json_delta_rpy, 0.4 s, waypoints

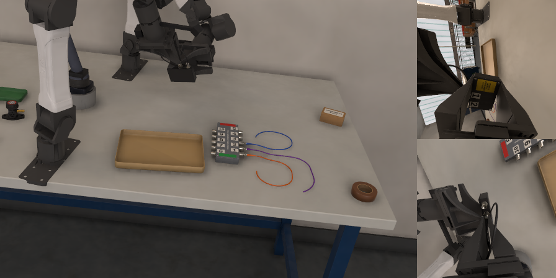R 284 26 178, 23 37 -90, -1 -93 -38, 8. L 267 52 126, -9 -91 -39, 21 37 -91, 49. Camera 553 -1230 693, -11 85 -51, 98 19 11

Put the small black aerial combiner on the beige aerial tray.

{"right": {"position": {"x": -0.1, "y": 0.0, "z": 0.4}, "rotation": {"roll": 1.7, "pitch": 4.1, "yaw": -9.0}, "grip": 0.06}, "left": {"position": {"x": -0.2, "y": -0.1, "z": 0.3}, "rotation": {"roll": -0.1, "pitch": 0.1, "yaw": 0.0}, "grip": 0.59}}
